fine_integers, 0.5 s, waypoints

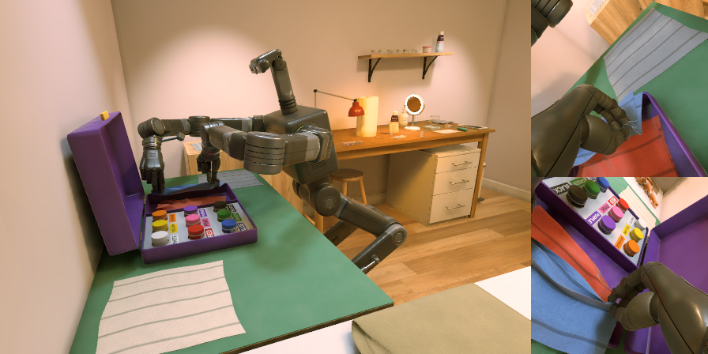R 599 41 76, 8 0 -100, 0 100 0, 0, tips 16 37 124, 25 52 126, 4 49 124, -11 42 56, -22 41 51. L 409 40 76, 9 0 -100, 0 100 0, 0, tips 15 -38 123, 23 -53 125, 5 -52 124, -10 -43 56, -22 -42 51. Base. Camera 545 1149 440, -28 -91 -31, -95 31 -4
59929,4135,7570,-18,30578,-51,0,1607,3749,12403,2548,5178,12564,396,4948,12418,-1051,4247,5599,-2187,4139,5086,40924,3953,7593,-68,30477,-43,0,1490,-3834,12291,2338,-5300,12454,465,-5200,12407,-1009,-4274,5566,-2193,-4203,5085,0,0,0

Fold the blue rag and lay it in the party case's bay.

59918,8256,4423,-30,30550,-7,0,1752,5930,11472,2091,3959,12044,482,4083,11925,-1062,4241,5554,-2140,4139,5077,40853,7828,4406,-65,30492,-8,0,1708,-5663,11546,2130,-4429,12095,491,-4318,11929,-1021,-4299,5535,-2125,-4120,5156,-2,4,-3
